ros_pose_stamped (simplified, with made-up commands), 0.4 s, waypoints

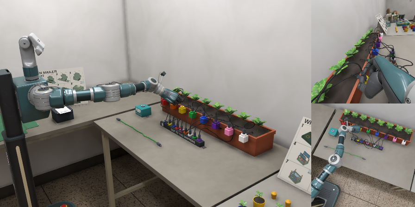R 865 -261 152, 73 7 -68, 9 -100 -1, 1, tips 20 35 106, 18 58 107, 7 45 63, -10 43 55, -22 42 50. Base. Camera -273 -1714 836, 51 78 -35, 83 -56 -4
pose: {position: {x: 0.8649, y: -0.2607, z: 0.1518}, orientation: {x: -0.915, y: -0.042, z: -0.401, w: 0.022}}
gripper: {position: 0.0011}
thumb: {thumb_x: 0.0199, thumb_y: 0.0350, thumb_z: 0.1058}
index: {index_x: 0.0184, index_y: 0.0576, index_z: 0.1073}
middle: {middle_x: 0.0067, middle_y: 0.0446, middle_z: 0.0628}
ring: {ring_x: -0.0101, ring_y: 0.0432, ring_z: 0.0553}
little: {little_x: -0.0220, little_y: 0.0420, little_z: 0.0503}
base: {forward: 0.0000, left: 0.0000, turn_left: 0.000}

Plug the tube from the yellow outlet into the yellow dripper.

pose: {position: {x: 0.8692, y: -0.2609, z: 0.1446}, orientation: {x: -0.914, y: -0.041, z: -0.403, w: 0.021}}
gripper: {position: 0.0000}
thumb: {thumb_x: 0.0199, thumb_y: 0.0501, thumb_z: 0.0979}
index: {index_x: 0.0224, index_y: 0.0427, index_z: 0.0974}
middle: {middle_x: 0.0067, middle_y: 0.0456, middle_z: 0.0608}
ring: {ring_x: -0.0101, ring_y: 0.0442, ring_z: 0.0533}
little: {little_x: -0.0220, little_y: 0.0430, little_z: 0.0493}
base: {forward: -0.0001, left: 0.0000, turn_left: 0.000}
